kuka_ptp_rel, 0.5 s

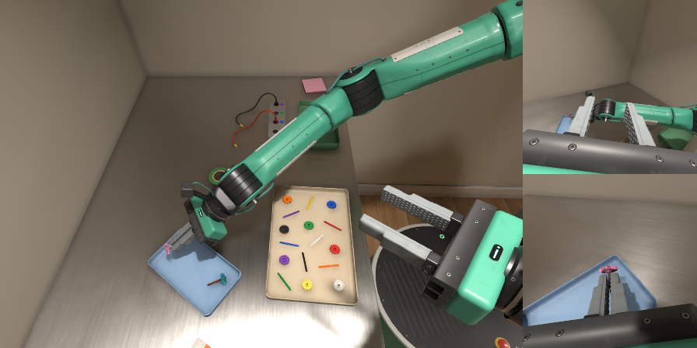R joints 60 12 -66 51 -149 33 33, 897 -69 65, 78 25 -57, 29 -96 -1, 4. L joints 37 34 -21 129 -123 55 5, 575 98 401, 63 -76 -13, -77 -64 -2, 42. Torso joints 663. Camera 729 256 713, -6 -60 -80, -99 15 -4

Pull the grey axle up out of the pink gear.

R: PTP_REL {A1 1.14, A2 13.97, A3 -7.67, A4 17.94, A5 29.51, A6 -6.62, A7 -25.53}
R: GRIP(0.0)
L: PTP_REL {A1 1.17, A2 -0.65, A3 -8.16, A4 -14.03, A5 19.69, A6 -3.29, A7 -25.83}
